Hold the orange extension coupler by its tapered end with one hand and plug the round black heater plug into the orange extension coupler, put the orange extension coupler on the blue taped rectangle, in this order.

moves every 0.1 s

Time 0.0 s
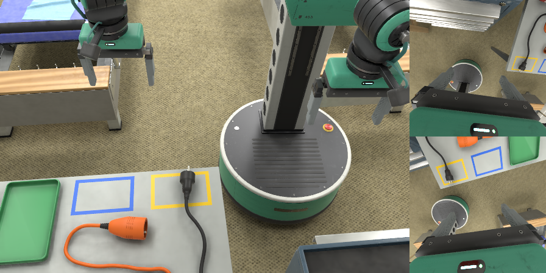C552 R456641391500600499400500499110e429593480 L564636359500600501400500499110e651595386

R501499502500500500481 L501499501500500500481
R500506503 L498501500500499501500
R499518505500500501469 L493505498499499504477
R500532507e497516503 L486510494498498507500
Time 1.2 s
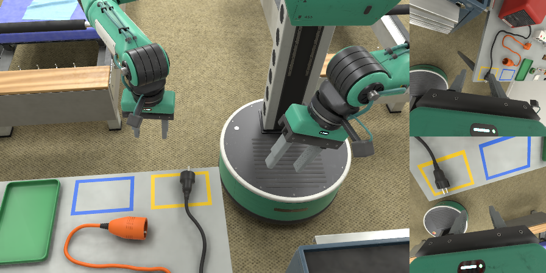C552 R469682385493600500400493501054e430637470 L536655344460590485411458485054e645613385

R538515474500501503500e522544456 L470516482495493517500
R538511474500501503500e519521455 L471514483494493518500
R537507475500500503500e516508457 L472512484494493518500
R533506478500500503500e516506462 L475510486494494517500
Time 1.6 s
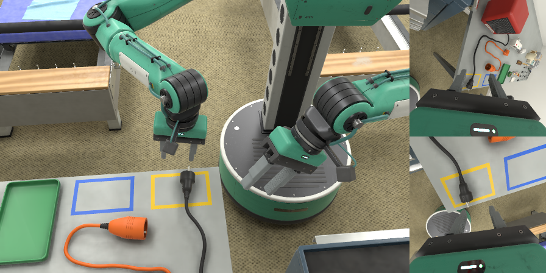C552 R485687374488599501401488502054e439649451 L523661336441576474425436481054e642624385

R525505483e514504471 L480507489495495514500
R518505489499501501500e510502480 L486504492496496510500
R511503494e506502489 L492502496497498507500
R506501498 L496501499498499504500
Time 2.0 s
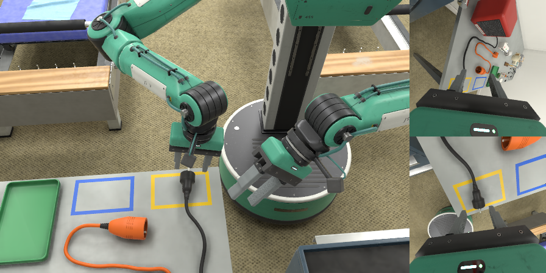C552 R491689369486599500401486503054e443650442 L518664332433566467436426481054e640630386

R504500500500500500500 L499499500
L500499501500500501500
hold
hold
R500498501
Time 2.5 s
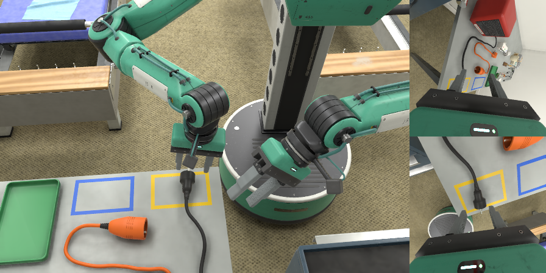C552 R492689369486599500401486503054e444650442 L517664332432566467436425481054e640631387

hold
R501497501 L502498502
R501497502 L502497502
hold
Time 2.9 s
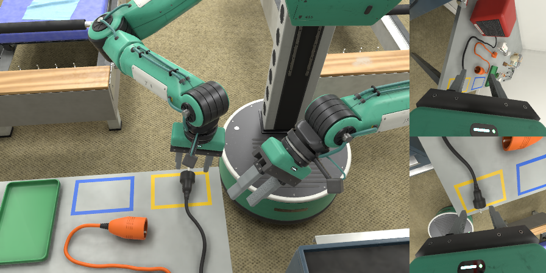C552 R491689369486599500401486503054e443650442 L517663332432566467436425481054e641631387

hold
hold
R498505500500499500500
R496511499
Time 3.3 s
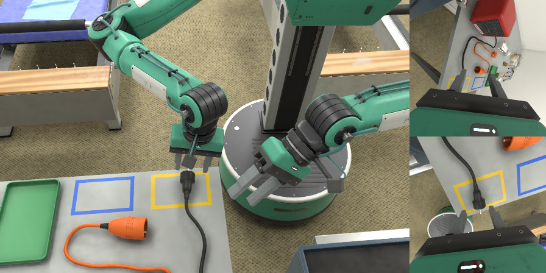C552 R491690369486599500401486502054e443650442 L517663333432566467436425481054e641631387

R495516499500499500500
R495518500500499500500
R496520500
R497519500
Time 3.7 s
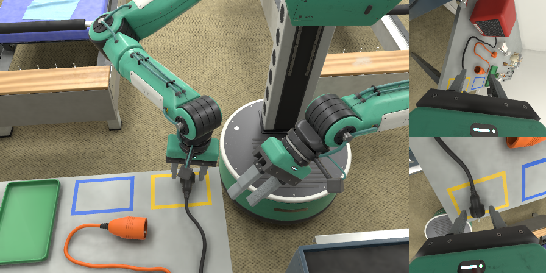C552 R488699368486599501401486501054e443652444 L517663333432566467436425481054e641631387

R499515501
R499509501
R500503501
hold
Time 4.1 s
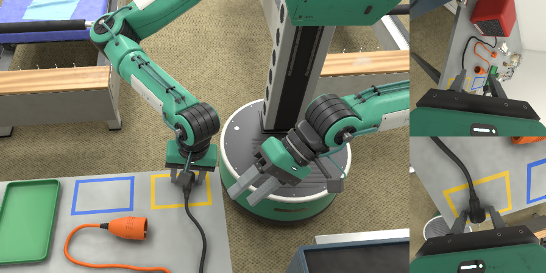C552 R488703368486599500401486501054e443653445 L517663333432566467436425481054e641631387

hold
R501499501500500500460
R501499501500500500460
R501499501500500501460
R501499501500500501490
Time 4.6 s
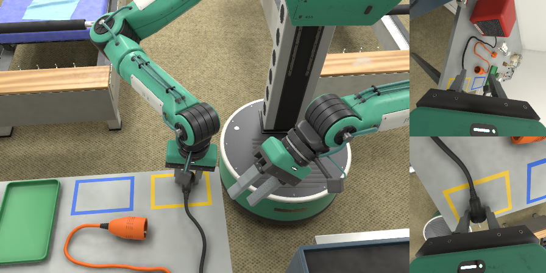C552 R488703368486599500401486501036e443653445 L517663333432566467436425481054e641631387

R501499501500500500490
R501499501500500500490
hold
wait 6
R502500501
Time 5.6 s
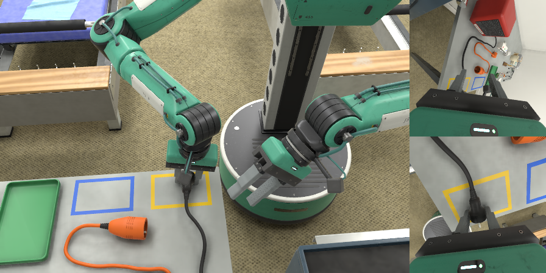C552 R488703368486599501401486501036e443653445 L517663333432566467436425481054e641631387

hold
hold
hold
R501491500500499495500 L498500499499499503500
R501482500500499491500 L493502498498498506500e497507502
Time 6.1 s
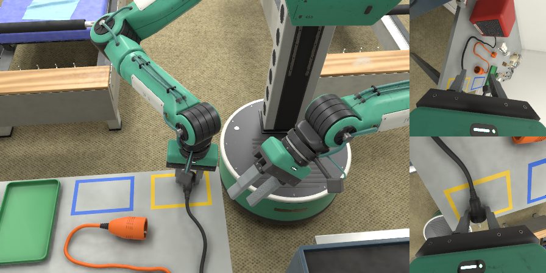C552 R488702368488599501401488500036e443653445 L517663332431564466438424482054e640632387

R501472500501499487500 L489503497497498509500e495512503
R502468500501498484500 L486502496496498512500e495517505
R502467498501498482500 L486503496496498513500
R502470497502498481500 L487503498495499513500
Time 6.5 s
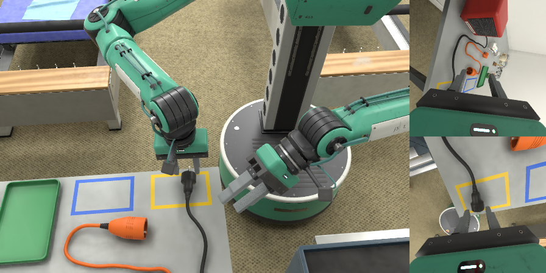C552 R489689368511599502401511498031e440648448 L511665330424551461451414484054e639638388

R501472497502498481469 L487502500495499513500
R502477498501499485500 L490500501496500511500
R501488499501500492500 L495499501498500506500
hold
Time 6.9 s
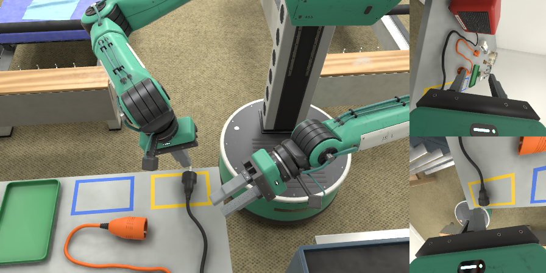C552 R489681366531595504405532497000e439647449 L507666329417538458464408489054e637646391

hold
R501500501500500501540
R503505502499500504540
R506511503499501508540
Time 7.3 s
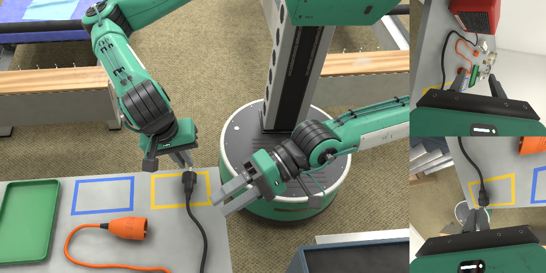C552 R489682366530595504405530497019e439647449 L507666329417538458464407488054e637646391

R505514504499502512537
R503513503499502516500
R502513502498501517500
R501514502498502517500
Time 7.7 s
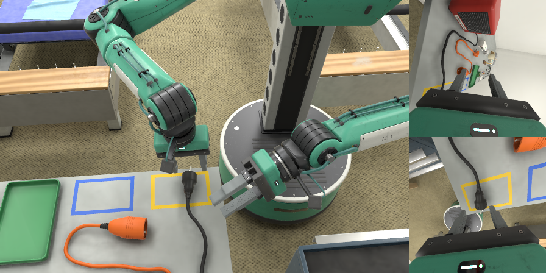C552 R490688367509600502400509499056e441649446 L507666329417538458464407488054e637646391

R499516502499502517500
R500518502499502516500
R500521502499501511500
R500522502499500505500
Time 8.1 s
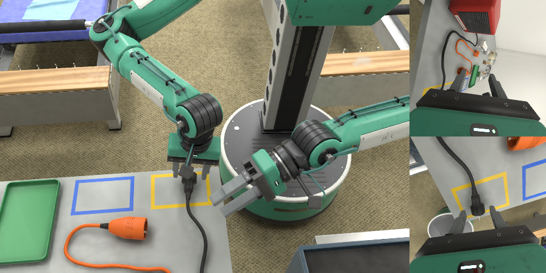C552 R490697368487599501401487502056e444652443 L507666329417538458464407488054e637646391

R499518501 L500498502
R499511501
R500504501
hold
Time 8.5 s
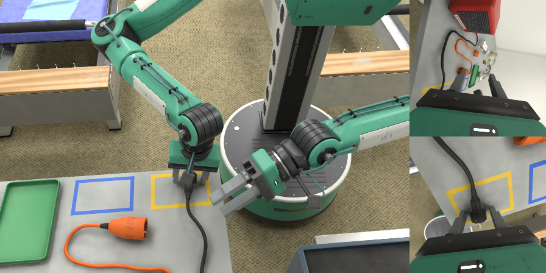C552 R489702368486599500401486501056e444654444 L506666329417538458464408488054e637646391

R501499501
R501499501500500500460
R501499501500500500460
R501498501500500500460
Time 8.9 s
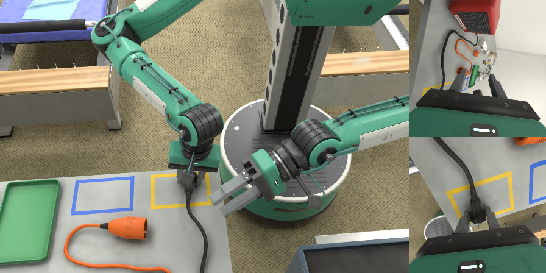C552 R489702368486599500401486501036e444654444 L506666329417538458464408488054e637646391

R501498501500500500490
R501498501500500500490
R500499501500500500490
hold
hold
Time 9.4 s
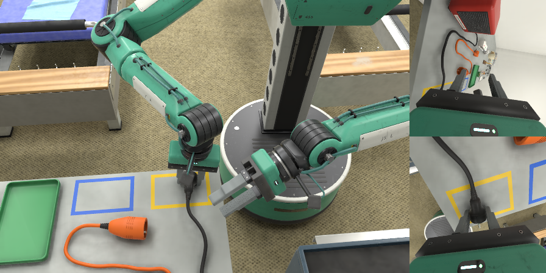C552 R489702368487599501401487501036e444654444 L506666329417538458464407488054e637646391

hold
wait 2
R502490501500500496500 L500499502499500502500
R502480501500499492500 L498499503499501504500
R501472499500499487500 L496499505498501507500
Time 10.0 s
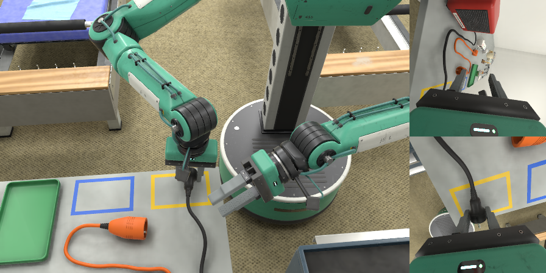C552 R490697368494600501400494500036e443652445 L506666330416534458467406490054e637647391

R502468499501498483500 L496498506497501509500
R502468498502498482500 L496498507497502509500
R502470497501498482500 L497497507497502509500
R502472496501498481500 L498499508497502509500
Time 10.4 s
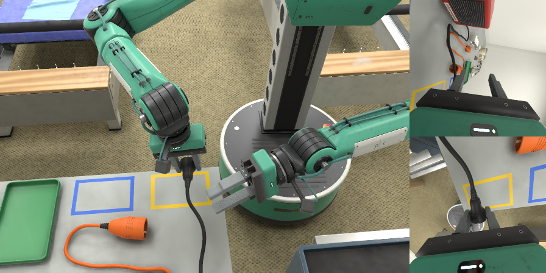C552 R490685366521598503402521498036e440648448 L504666332411521459480402494054e637654394

R501474497501498481500 L498499510497502509500
R501476496501498482500 L498498511498502509500
R501478496501498482500 L499498511498503509500
R502481496501498481500 L499499512497504509500
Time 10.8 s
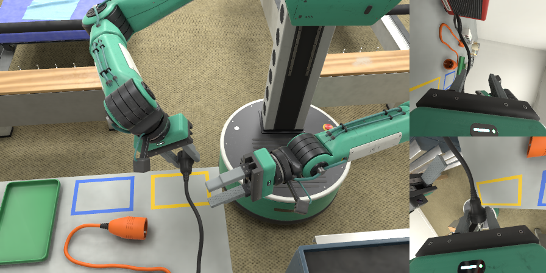C552 R490675364547588506412547496036e439647449 L502666336408507462492400499054e637658396

R502483495501498481500 L498499512497504509500
R502484495501498482500 L497499514498505509500
R501485496501498482500 L496499515498505509500
R501487496501498482500 L497499516498505508500
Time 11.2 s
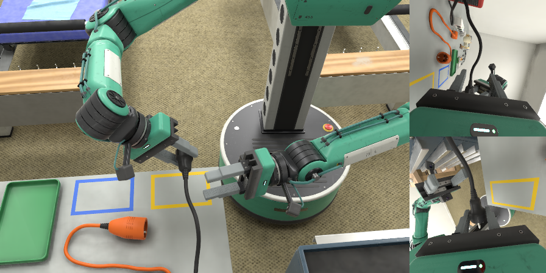C552 R490669362569572509428570495036e441650448 L500666341405494468506400502054e637656395

R501489496501498482500 L496499517498506508500
R501491497501498482500e507509493 L496498516498506509500
R501492497501499482500 L495498516498506509500
R502493498502498481500 L495498516498506509500
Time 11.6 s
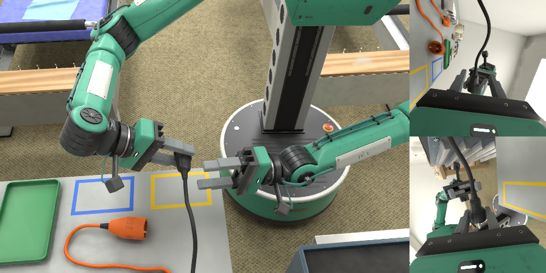C552 R490665360585550512450586495036e443654446 L498666347405481477519402504054e635655395

R502494499501498482500 L495497516498506508500
R502495499501498485500 L496497514498505507500
R501496500501499488500 L497496512499504506500
R501497501500499491500 L499498509499502504500
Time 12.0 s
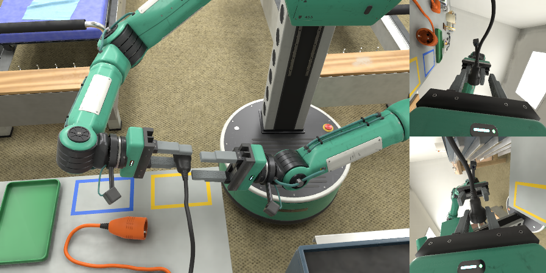C552 R490664359594531515469595496036e447659444 L496665352406471484528404505054e631656396

R501498502500499494500 L500498506499501503500
hold
R502498501500500499500
R501498501499500499500
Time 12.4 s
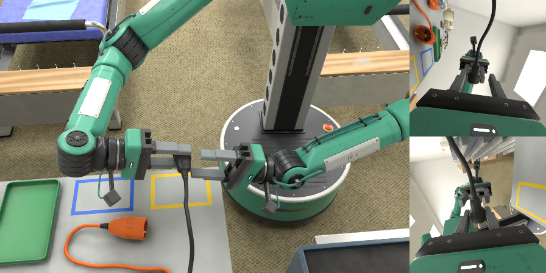C552 R491664359595527515473596496036e448661444 L496665353406469485530405505054e630657397

hold
hold
hold
L495499500501502500500
L488500498501503500500
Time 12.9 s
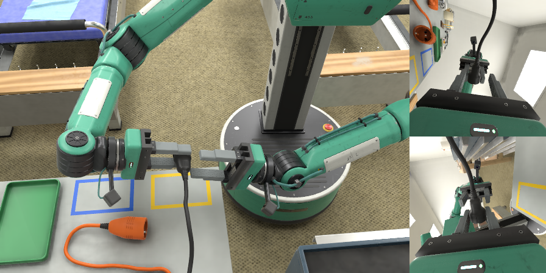C552 R491664359595527515474596495036e448661444 L495665353406470485530405504054e629656397

L482497498501502500500
L481495498
L486494499
L492495500500500500500
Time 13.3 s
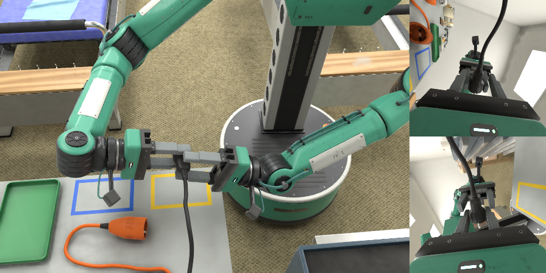C552 R490664359595527515474596495036e448661444 L487664352406470487530405503054e619653398

hold
hold
hold
L501499501500500500460
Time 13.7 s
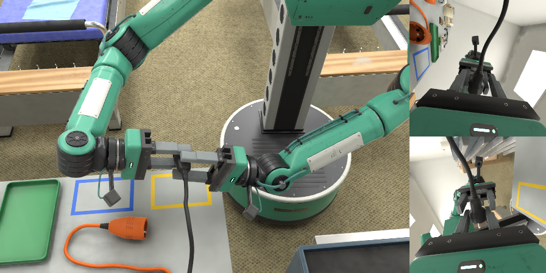C552 R490664359595527515474596495036e448661444 L486664351406470487530405503054e618652399

L501499501500500500460
L501498502500500500460
L501498502500500500475
hold
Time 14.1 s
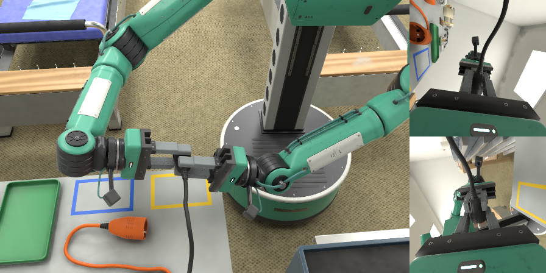C552 R490664359595527515473596495036e448661444 L486664351406470487530405503023e618652399

hold
R502499501500500500518
hold
hold
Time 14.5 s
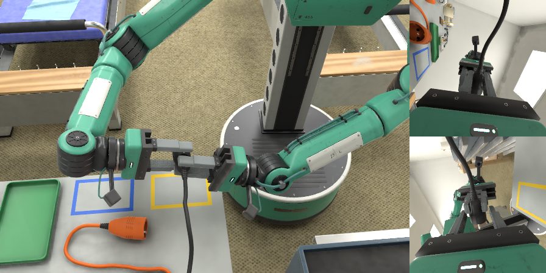C552 R491664359595527515473596496054e448661444 L486664352406470487530405502023e618652399

hold
R497498501498498501518
R489496500496496503500
R481495498494493505500
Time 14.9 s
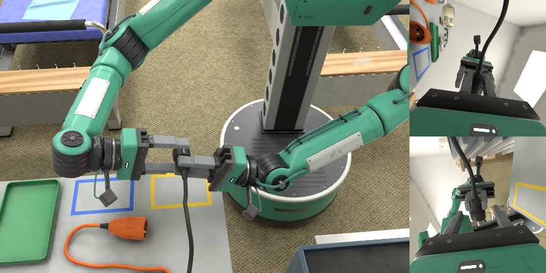C552 R487663359594530518471595491072e448660442 L486664351406470487530405502023e618652399

R475496496491490506500e501479478
R474497494490489507500e497468476
R475498493489489508500e494459478
R477499493489489508500e494453478
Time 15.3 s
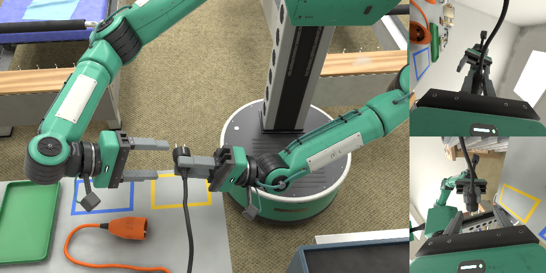C552 R476663356586542527465589472072e447647434 L486664351406470487530405502023e618652399

R478501492490489508500e499453478
R479503491490490508500e503454476
R480506490489489508500e509459475 L502499501
R480507490489489508500e514468474
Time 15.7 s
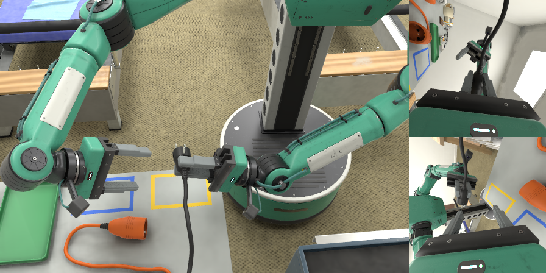C552 R466665351576556532462580453072e447628425 L486664351406470487530405502023e618652399

R482508490489489509500e516479475
R484509490489488509500e519488476
R486510490489488509500e519494478
R488512489489488508500 L501498502
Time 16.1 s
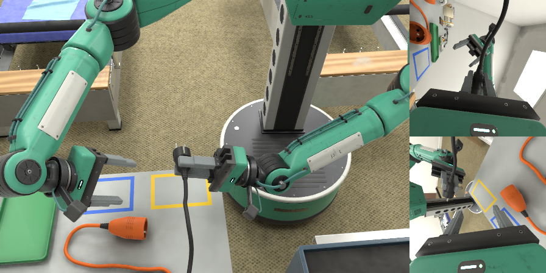C552 R458669346563570534463566434072e453621417 L486664351406470487530405502023e618652399

R490514489489488508500
R492514490489489508500
R492513491489489509500
R493514491489489508500
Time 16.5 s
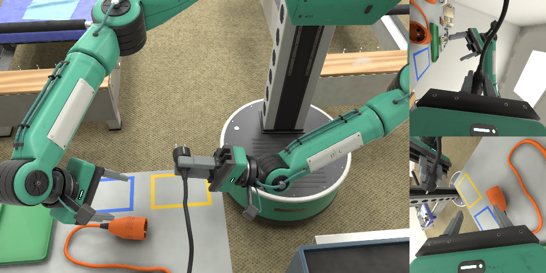C552 R453675341548582531469550419072e457620412 L486664351406470487530405502023e618652399

R495514491489488508500
R496515492489488508500
R497514493488489508500
R497514495488489508500
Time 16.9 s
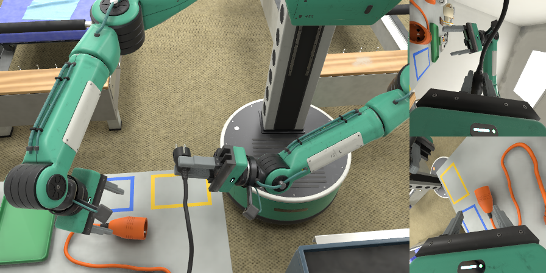C552 R451682337534591524479532408072e456620413 L486664351406470487530405502023e618652399

R498513496489489508500
R500513497490489507500
R501511498491491506500e494498506
R500507500493494505500
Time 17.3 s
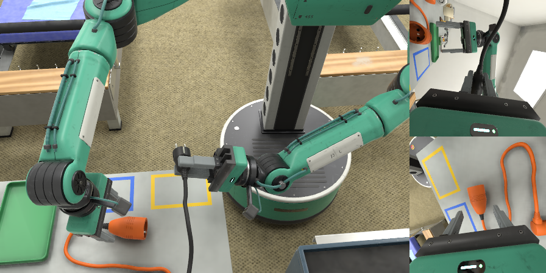C552 R450688335521597515490518402072e452620418 L486664351406470487530405502023e618652399

R501503500495496503500
R501501501497497502500
hold
hold
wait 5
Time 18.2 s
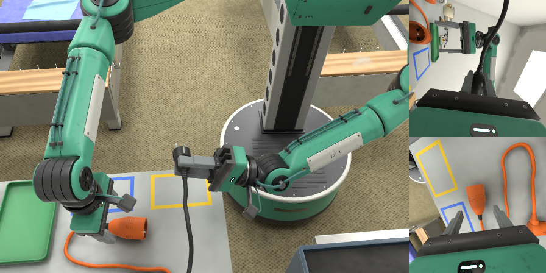C552 R450689335518598513493514401072e450619420 L486664351406470487530405502023e618652399

R501507502
R500516503
R502523505
R504524505
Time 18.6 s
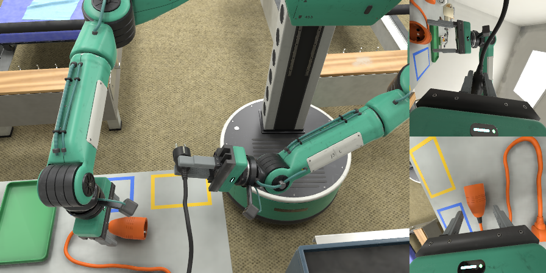C552 R450695336518598513494514401072e450622420 L486664351406470487530405502023e618652399

R504519504
R503512503
hold
R501500502
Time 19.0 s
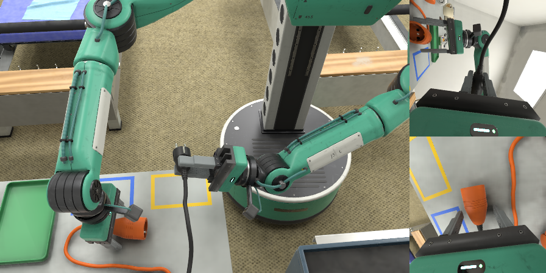C552 R451701337518598512493514401072e450625420 L486664352406470487530405502023e618652399

hold
R501500502500500500460
R501500502500500500460
R501499502500500500460
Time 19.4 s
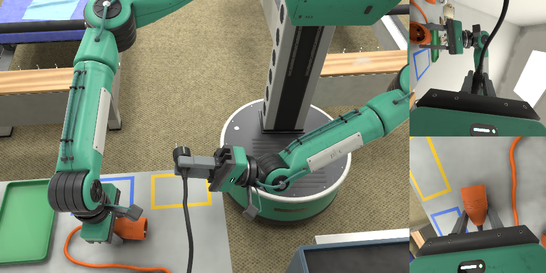C552 R451702337518598512493513401041e450625420 L486664351406470487530405502023e618652399

R502498501500500500490
R502498501500500500490
R501498501500500500490
R501498501
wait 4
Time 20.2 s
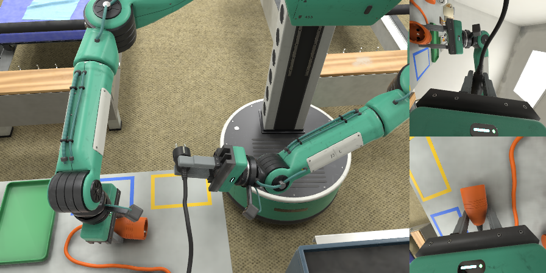C552 R451702337518598512493514401041e450625420 L486664351406470487530405502023e618652399

R502487502 L503500495500497499500
R503475504500502500500 L505501488500493498500
R505464509499506501500e489483511 L507501481500488497500
R508460515498511501500 L508502477501486496500
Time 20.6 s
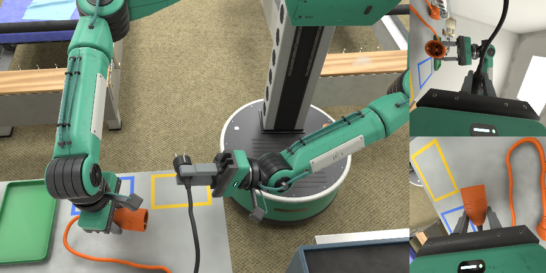C552 R453691339518598510487512402041e447621424 L488665345407473476526404505023e619654399

R511462518497515501500 L509503477501486496500
R513470519497517502500 L508503478501487497500
R514477517497517502500 L508503480501488497500
R514480516497518501500 L507502481501489497500
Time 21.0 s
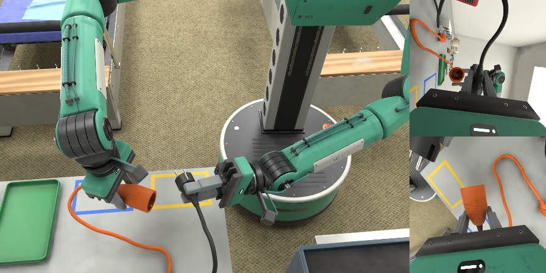C552 R458680346517599501463507407041e439615436 L491667336411479459520402508023e620661402

R514483516497518501500 L507501482501490498500
R515485516497518502500 L507500484500490498500
R516487515496518502500 L508501484500490497500
R517488514496518502500 L507501485501490497500e489508510
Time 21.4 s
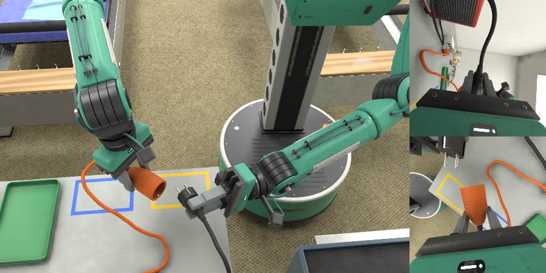C552 R464675353513599491439501421041e434614446 L494668328417482447515402510023e618666407

R519489512497517502500 L505500491e491503505
R521490510497517502500 Le495499501
R521492505497515501500
R521494500498511501500e503495494 L502498501499499500500
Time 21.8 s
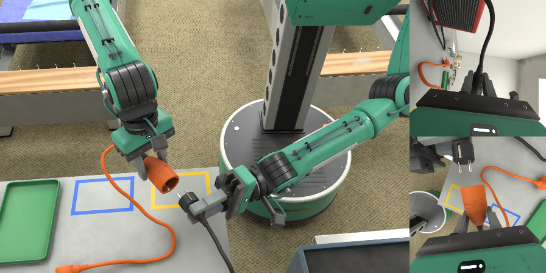C552 R473671355508598484422497437041e433613450 L494669326419483444514401509023e616668408

R517496496499506501500
R512497494
R507498496 L501498501500500500500
R504498498
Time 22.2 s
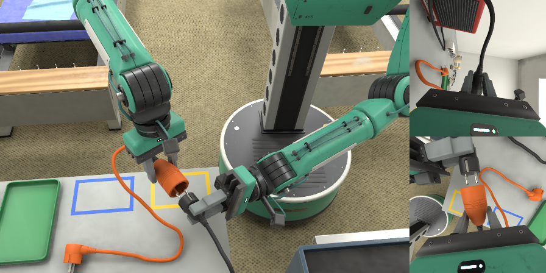C552 R477671353507598484420496439041e434612446 L494669326419483444514401510023e616668408

hold
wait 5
L502498502
hold
L502498501
